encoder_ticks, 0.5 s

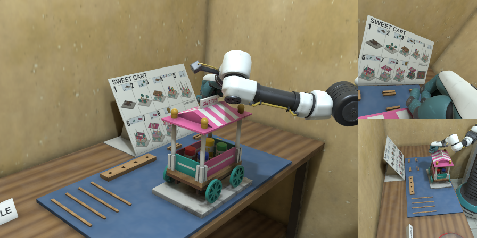R joints 38 11 64 -43 -87 82, 561 -464 250, 15 -27 -95, 0 -96 27, 0, tips 35 65 102, 21 42 64, 5 41 62, -10 38 57, -22 37 54. Torso joints 448. Base. Camera 828 643 617, -16 -93 -34, -99 16 3
2477,2172,2780,1563,1055,2986,0,35,65,102,21,42,64,5,41,62,-10,38,57,-22,37,54,448,0,0,2048

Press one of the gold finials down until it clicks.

2463,2171,2746,1571,1086,3018,0,35,65,102,21,42,65,6,40,65,-10,37,59,-22,38,55,448,0,0,2048
